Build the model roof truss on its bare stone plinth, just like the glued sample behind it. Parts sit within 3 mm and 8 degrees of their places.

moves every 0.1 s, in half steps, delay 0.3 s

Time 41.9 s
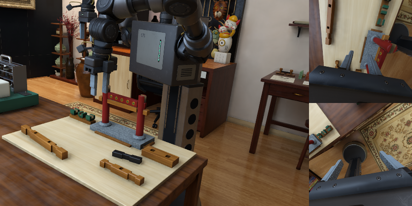C517 R420531585500600499440500580110e434437648 L455567475495600504559500581042e518480456

L414548459505504507500
L414552459505504507500
L419556462503504507500
L423562464503504509500
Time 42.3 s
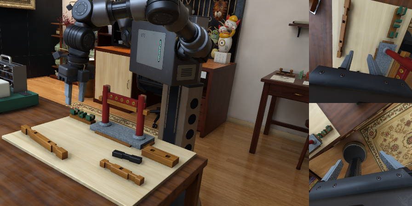C517 R420531585500600499439500580110e434437648 L436574466491599508561500579042e505488459

L436564471503504507500
L453562478503504507500
L472550487
L487536494
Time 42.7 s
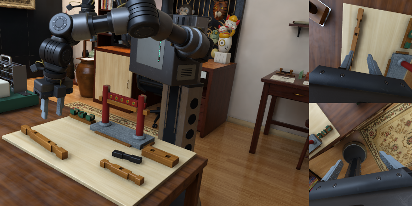C517 R420531585500600499440500580110e434437648 L420586458487598512564500577042e491499464

L494520499
L498510502
L498506500
L500504500
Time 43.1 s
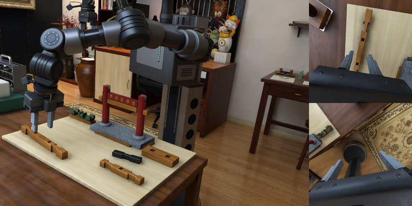C517 R420531585500600499439500580110e434437648 L415595456485598513565500576042e483509468

hold
hold
hold
L500522500
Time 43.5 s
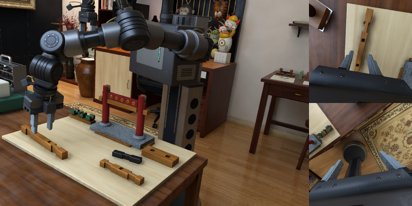C517 R420531585500600499440500580110e434437648 L414596456485598513565500576042e483510468

L500546502500498500500
L500556502
L498546500
L500526500
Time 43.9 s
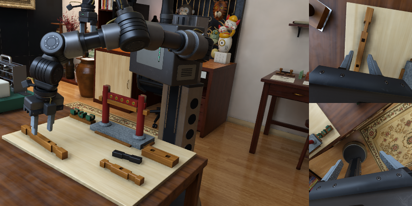C517 R420531585500600499440500580110e434437648 L414599456485598513565500576042e483511468

hold
L500500500
L500500498500500500460
L500500498500500500460
